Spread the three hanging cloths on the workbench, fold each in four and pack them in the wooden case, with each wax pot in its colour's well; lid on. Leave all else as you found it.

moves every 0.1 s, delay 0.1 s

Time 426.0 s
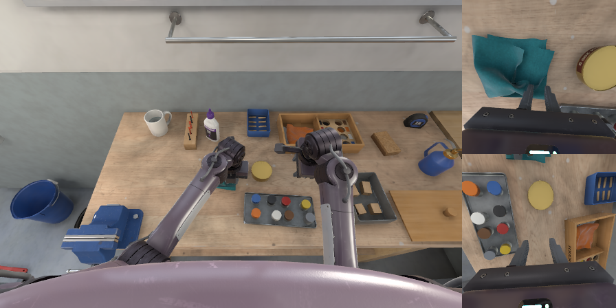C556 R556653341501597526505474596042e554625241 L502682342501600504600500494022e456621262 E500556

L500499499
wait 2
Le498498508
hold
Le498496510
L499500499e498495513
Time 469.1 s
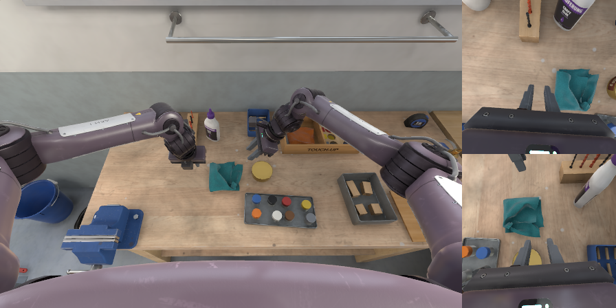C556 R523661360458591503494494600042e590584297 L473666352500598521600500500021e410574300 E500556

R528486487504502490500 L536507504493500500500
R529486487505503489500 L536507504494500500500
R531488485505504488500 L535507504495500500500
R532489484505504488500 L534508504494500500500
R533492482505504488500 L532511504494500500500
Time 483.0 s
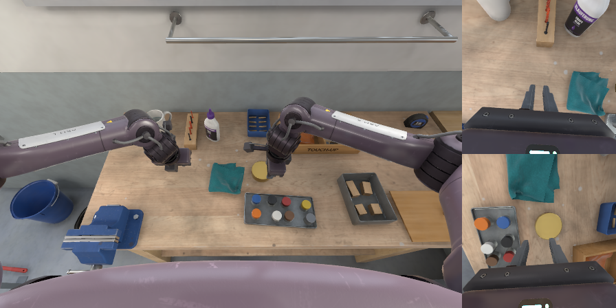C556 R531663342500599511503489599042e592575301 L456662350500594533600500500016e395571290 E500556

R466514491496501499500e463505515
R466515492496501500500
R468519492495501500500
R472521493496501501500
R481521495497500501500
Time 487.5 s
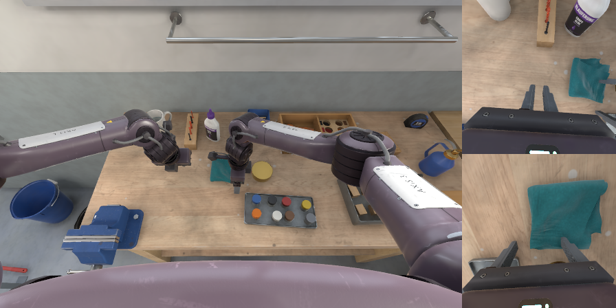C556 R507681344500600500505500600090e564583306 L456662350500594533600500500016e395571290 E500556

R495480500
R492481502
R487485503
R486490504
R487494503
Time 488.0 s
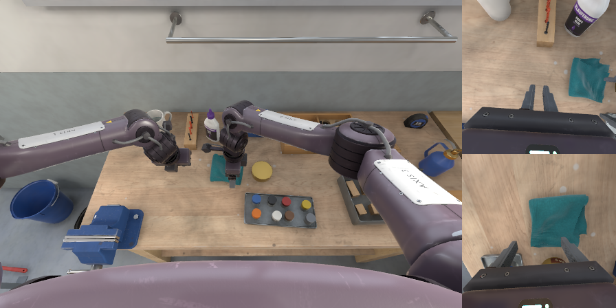C556 R502673346500600499505501600090e560580308 L456661350500594534600500500016e395571290 E500556

R490497502
hold
R500499499
hold
hold
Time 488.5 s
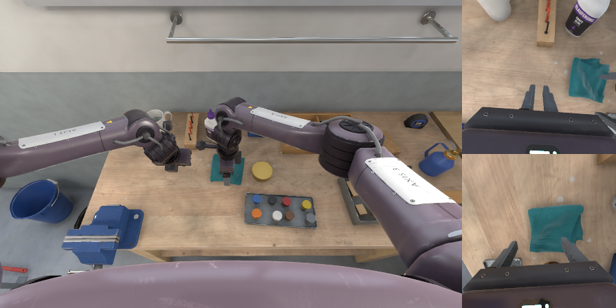C556 R499672347500600499505501600090e557579308 L456661350500594533600500500016e395571290 E500556

R504499504501497500471
R508500510501493500500
R511500516500488500500
R513501520500485500500
R513502522501484500500
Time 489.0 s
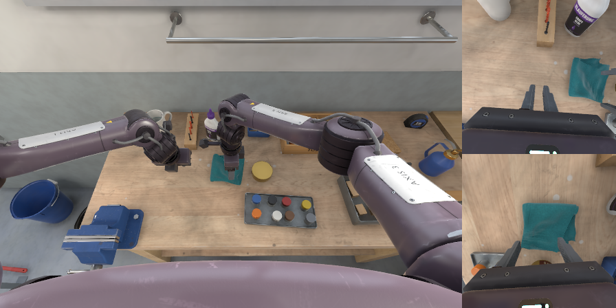C556 R503673355500600500485500599061e555577309 L456662350500594533600500500016e395571290 E500556

R512503522501484500500
R510505520500485500500
R509509516499486500500
R509512511499489500500e451504489
R506508508500493500500e452506484
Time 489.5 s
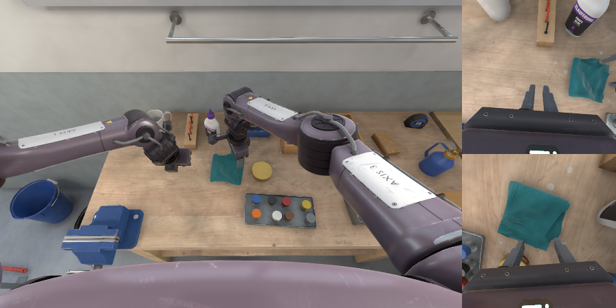C556 R508678365500600498462502593061e539576306 L456662350500594533600500500016e395571290 E500556

R501500511502495500500e471503489
R502499506501495500500e493499498
R507501497e503498502
R507501495e502500501
Re500502499
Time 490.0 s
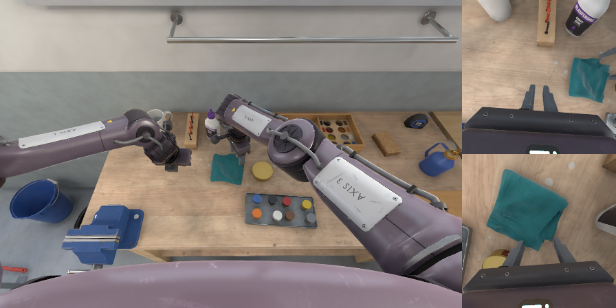C556 R508679369500600499456501590061e533576305 L456661350500594534600500500016e395571290 E500556

hold
hold
hold
hold
R503498496e501501500
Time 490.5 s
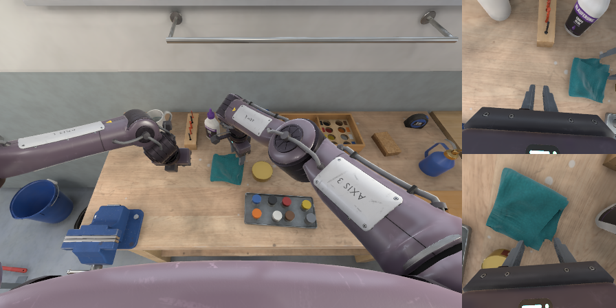C556 R508679369500600499456501590061e533576305 L456661350500594533600500500016e395571290 E500556

Re503500503 L502498499e501503501
Re507500506 Le500506501
Re511500508 Le499508501
Re512502509 Le499510502
Re511503508 Le499511502
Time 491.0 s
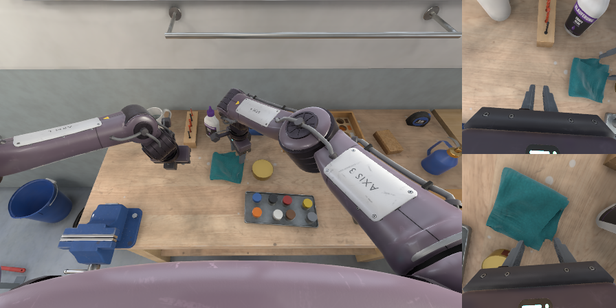C556 R508674369500600499456501590061e539571309 L456656350501594534600500500016e394569290 E500556

Re509505506 Le499511502
Re506506504 Le500511502
Re504506503 Le500510502
Re502506502 L500500499e500508503
Re498506501 Le501505503
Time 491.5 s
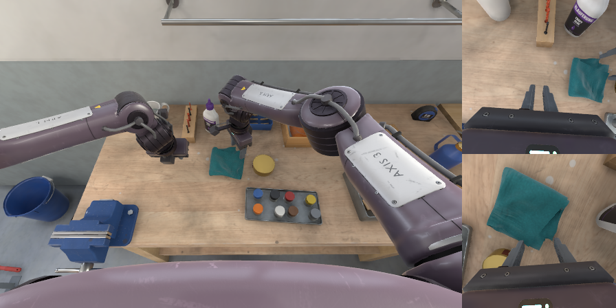C556 R508666368500600499456501590061e545564312 L456648350500594534600500500016e393566290 E500556

hold
hold
hold
hold
R501501497500500500500
R501505496
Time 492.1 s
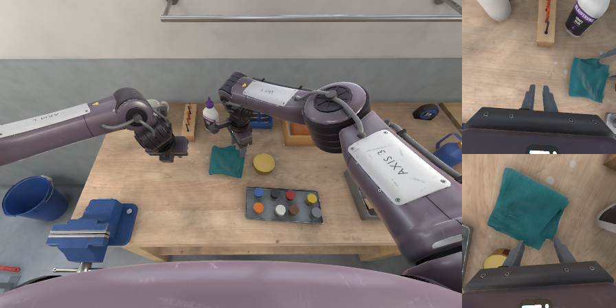C556 R508665368500600499456501590061e545564312 L456647350500594533600500500016e393565290 E500556

R500509495499500500500
R500510495
R501508496
R502507497
R502505497
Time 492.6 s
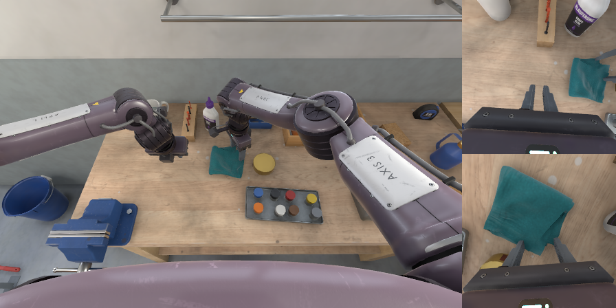C556 R508670367501600498456502590061e542568310 L456647350500594533600500500016e393565290 E500556

R502502497
R502503497
hold
hold
R503503498500500500495
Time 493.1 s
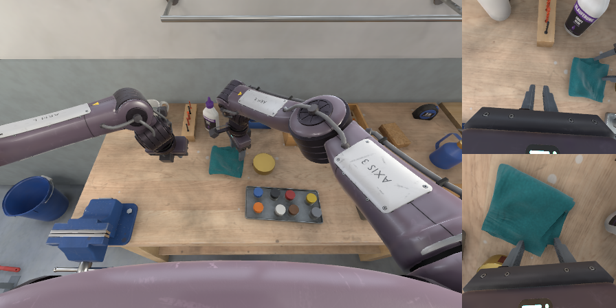C556 R508670368500600498456502590061e541568310 L456647350500594534600500500016e393565291 E500556

R504503501e492506497
R505503502e488509496
R504503502e487509494
hold
hold
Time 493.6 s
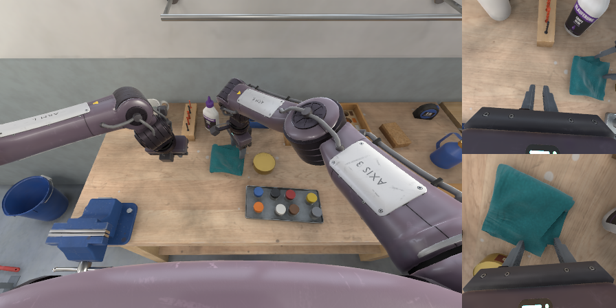C556 R508670371500600498456502590061e538569309 L456647350500594534600500500016e393565291 E500556

hold
hold
R503503496500500499495
hold
R503503496500500500495
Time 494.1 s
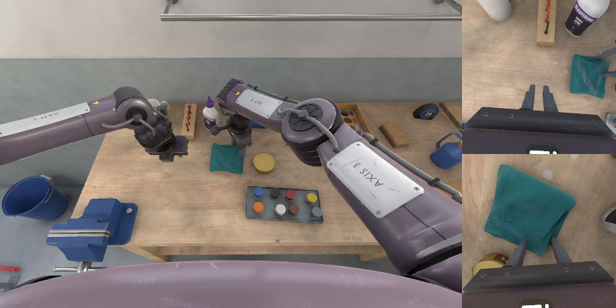C556 R508670371501600498456502590051e537569309 L456647350500594534600500500016e393565291 E500556

hold
R503503496500500500495
R503503496500500500490
R503502497500500500490
R502502498
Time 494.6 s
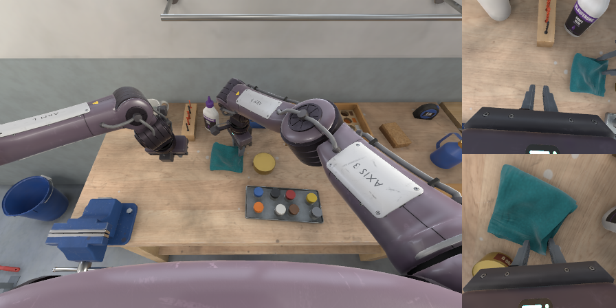C556 R509670370500600498456502590032e537569309 L456647350500594534600500500016e393565291 E500556

R502502499501500500503
hold
R503502498
hold
hold
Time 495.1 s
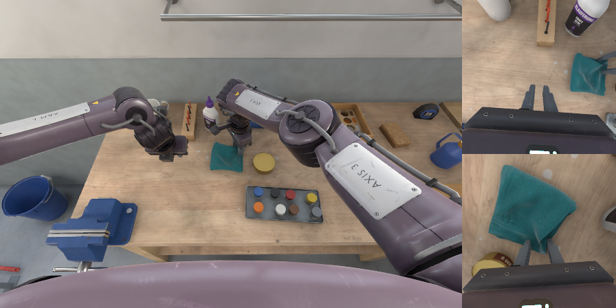C556 R508670371500600498456502590035e537569309 L456647350500594534600500500016e393565290 E500556

hold
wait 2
R503499497500501499507
R503496497
R502491497
R502486497
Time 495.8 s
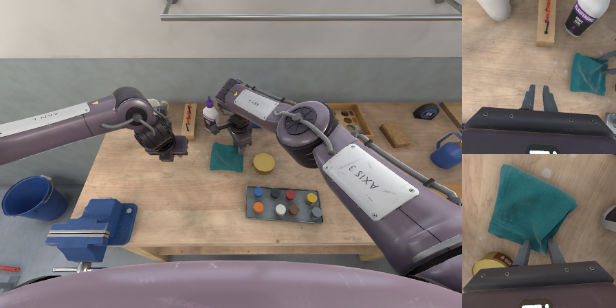C556 R509668371501600498456503590042e537568309 L456647350500594533600500500016e393565290 E500556

R502485495501502501500
R500485492501505501500
R498485488501509500500
R493485484501513500500
R490488480501515501500
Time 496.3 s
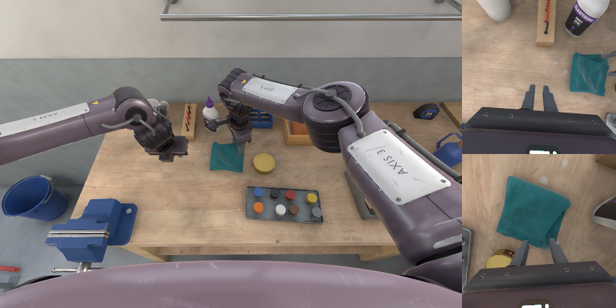C556 R507661368501600500466501594042e548561313 L456646350500594534600500500016e393565290 E500556

R490493478500515500500
R489496477500515500500
R488498477500515500500
R489501477500515500500
R489505477501514500500
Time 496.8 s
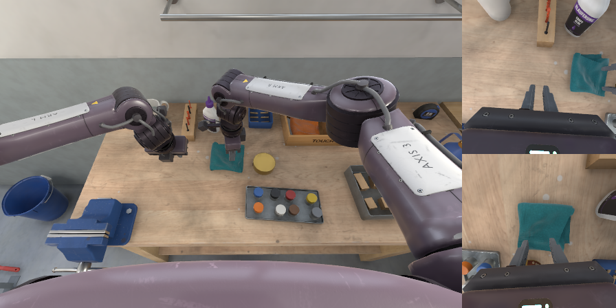C556 R500658357500600500495500600042e554562313 L456647350500594533600500500016e393565290 E500556

R491507481501511501500
R494506486500508501500
R498503492500505500500
hold
hold
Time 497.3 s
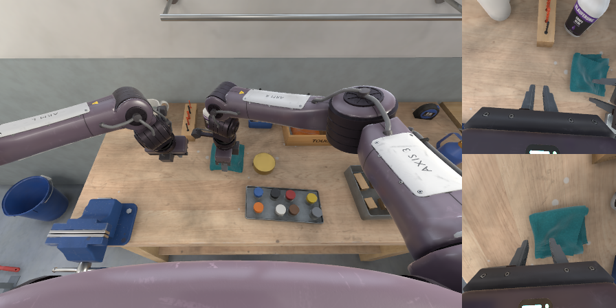C556 R497661349500600501511499599042e555565313 L456647350500594533600500500016e393565290 E500556

hold
R500504501501498500500
R500509503502497500500
R500513503
R501514503
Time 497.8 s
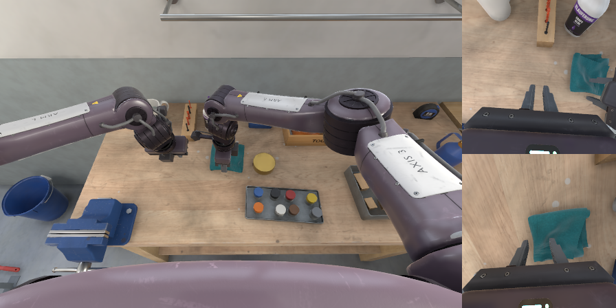C556 R496665351501600503508497600042e553567312 L456647350500594533600500500016e393565290 E500556

R501513501
R501510499
R501506499
R501503498
R502502498
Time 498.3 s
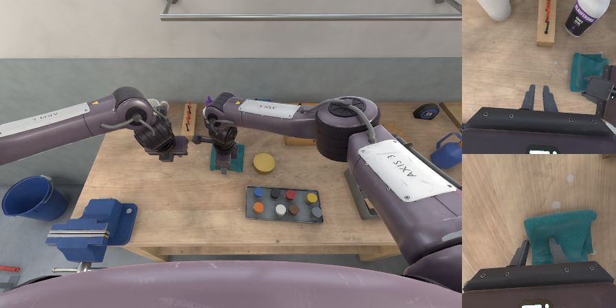C556 R496670352500600503508497600042e551569312 L456646350500594534600500500016e393565290 E500556

hold
hold
hold
R502502498500500500495
hold
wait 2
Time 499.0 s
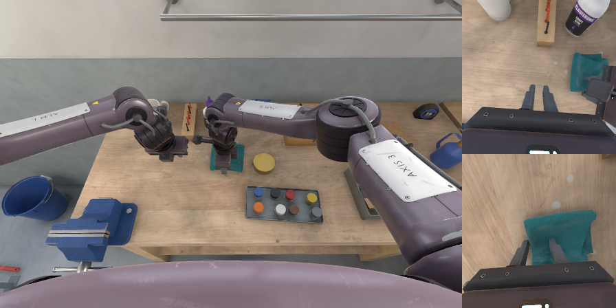C556 R496670352500600504508496600038e552569312 L456647350500594533600500500016e393565290 E500556

R502502498499500500495
hold
R502502497499500500495
hold
R502502497499500500495
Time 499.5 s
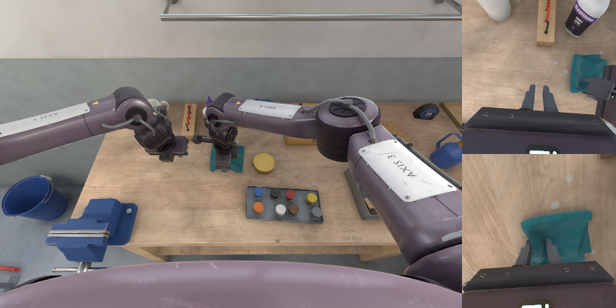C556 R496670352500600504508496600028e552569312 L456647350500594533600500500016e393565290 E500556

hold
R502502496499500500495
hold
R502503497499500500495
hold
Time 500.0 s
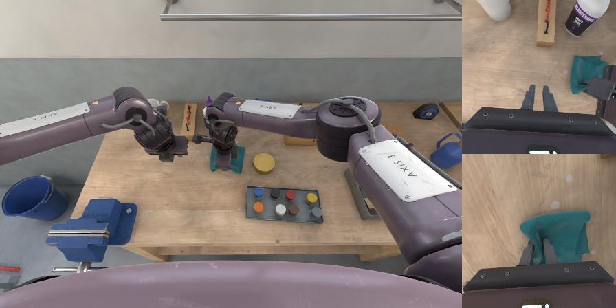C556 R496670352500600504508496600015e552569311 L456647350500594534600500500016e393565290 E500556

R501503497500500500495
hold
R502503497499500500497
hold
hold
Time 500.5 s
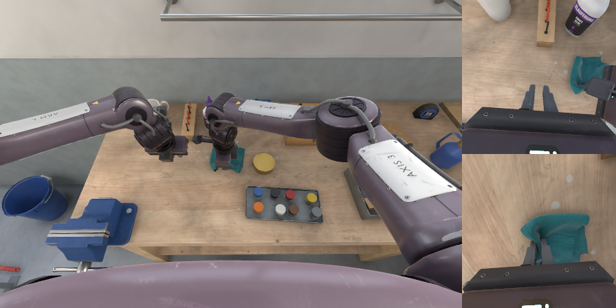C556 R496670352500600503508497600009e551569312 L456647350500594534600500500016e393565291 E500556

hold
R502503498500500500497
R502503499
R502503500 L501499499
R502503501
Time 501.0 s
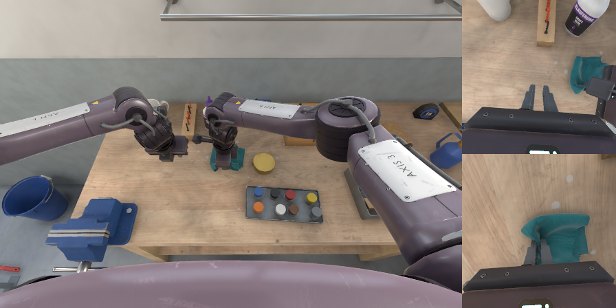C556 R496670352500600504508496600007e551569312 L456647350500594534600500500016e393565291 E500556

R502503501
R502503501
R502503501
hold
R503503501
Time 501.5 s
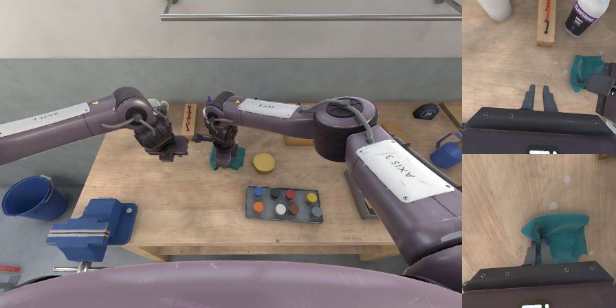C556 R496670353500600503508497600007e550569312 L456646350500594534600500500016e393565291 E500556

R503503501
R502503501
R502503501
R503503501
R503503501
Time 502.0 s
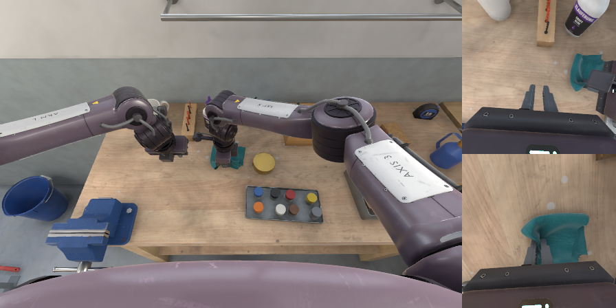C556 R496670355500600503508497600007e550569312 L456646350500594534600500500016e393565291 E500556

R503503502
hold
R502503501
R502503501
R502503501
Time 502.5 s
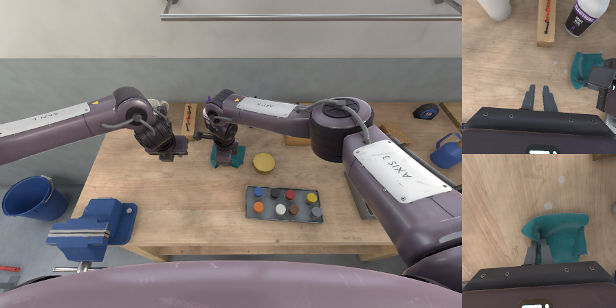C556 R496670356500600503508497600007e549569311 L456646350500594534600500500016e393565291 E500556

hold
hold
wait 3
R502501498500500500497
R502500499
R502497499
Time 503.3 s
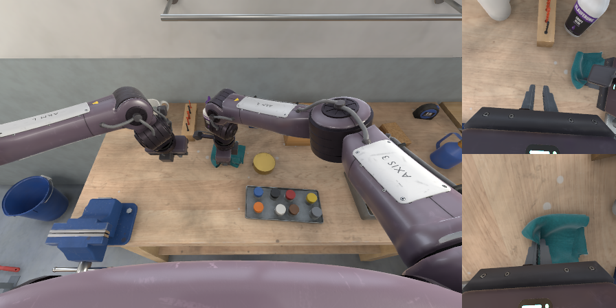C556 R496669356500600503508497600003e549569311 L456647350500594533600500500016e393565290 E500556

R502495499
R502492499500500500497
R502490499
R501489500
R501488500
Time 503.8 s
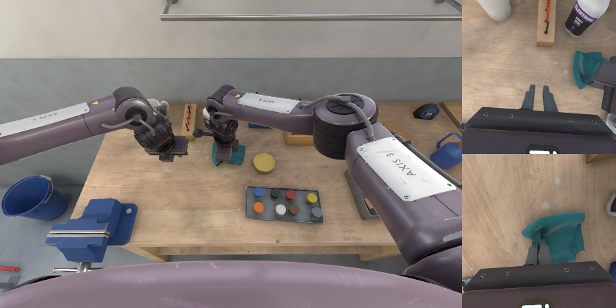C556 R496666356500600503508497600003e550567312 L456646350500594534600500500016e393565290 E500556

R502488500
R502490500
R501494499e496494501
R501497499
hold
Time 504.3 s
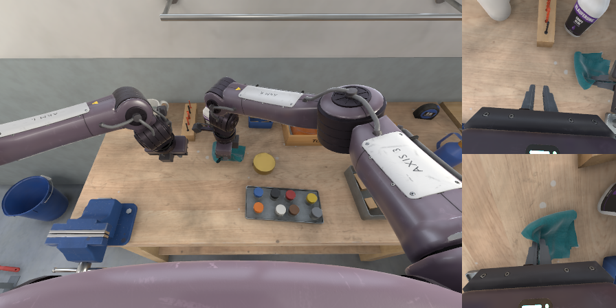C556 R497662357500600503508497600003e551564312 L456646350500594533600500500016e393565290 E500556

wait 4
R502500497
hold
R501499498
hold
hold
R501498499
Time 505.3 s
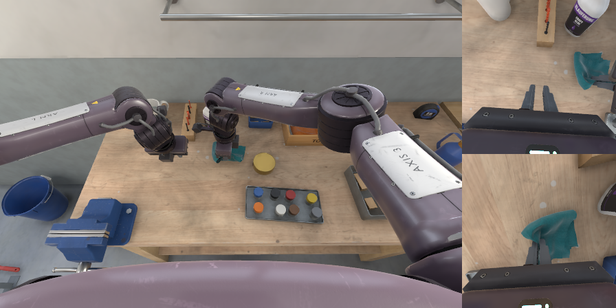C556 R497662357500600503508497600003e551564312 L456646350500594533600500500016e393565290 E500556

R501496500
R501494500
R501493501
R502492501
R502490501
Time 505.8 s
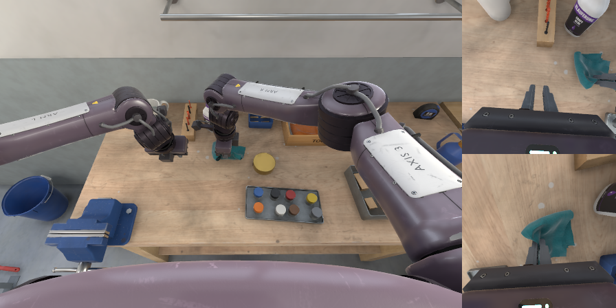C556 R497659358500600503508497600003e551563313 L456646350500594533600500500016e393565290 E500556

R502490501
R501491501
R501494501
hold
R501499498
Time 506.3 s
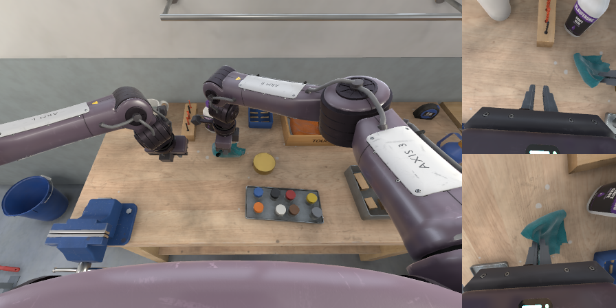C556 R497655359500600503508497600003e551561313 L456646350500594533600500500016e393565290 E500556

hold
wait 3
R502495500
R502489503501499500500
R503483505502499500500e501488500
R504479505503499500500e502482502
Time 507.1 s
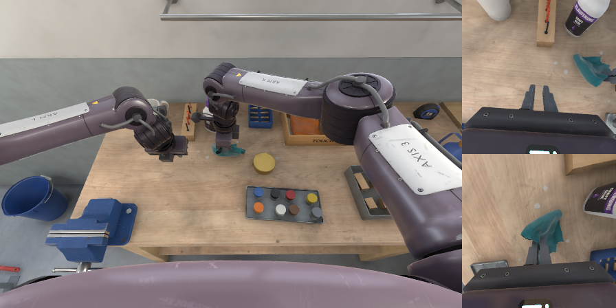C556 R497652361500600505507495600003e552558313 L456646350500594533600500500016e393565290 E500556

R505477504503499500500e505483501
R506476503504499500500e508484501
R507476502504499500500e509483501
R509477502505499500500e511480500
R510478501505500500500
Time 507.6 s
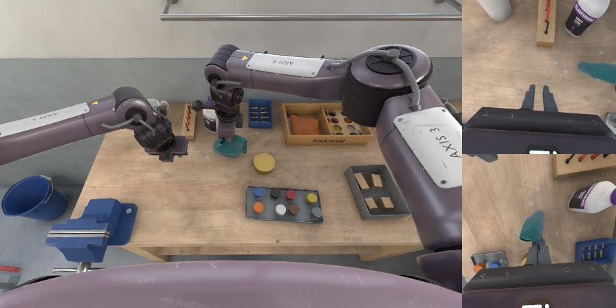C556 R500639363500599513505487599003e558547314 L456646350500594533600500500016e393565290 E500556

R512479501505500499500
R515481502506499499500
R518483502507498500500
R520485502507499500500
R521486501507499500500
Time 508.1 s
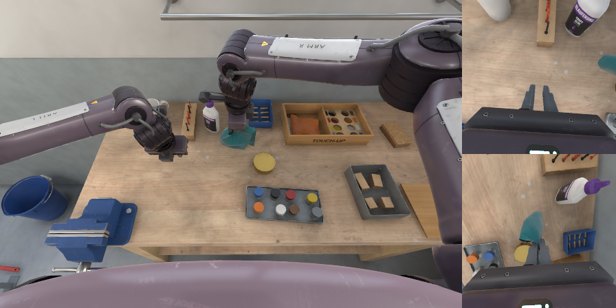C556 R508629365501597524504476597003e569540313 L456646350500594533600500500016e393565290 E500556

R521487501506499500500
R522490502506499500500
R523492502506499500500
R523494502506499500500e520494493
R524496502506499500500
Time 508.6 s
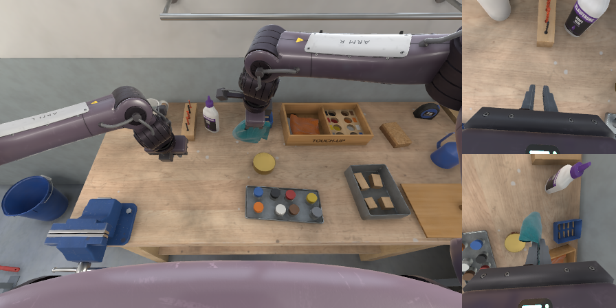C556 R520624366500594535502465593003e582537309 L456646350500594533600500500016e393565290 E500556

R524497501505499500500
R524498501504500500500e521506492
R524499502503500499500
R524499502503499499500
R524498502503499500500
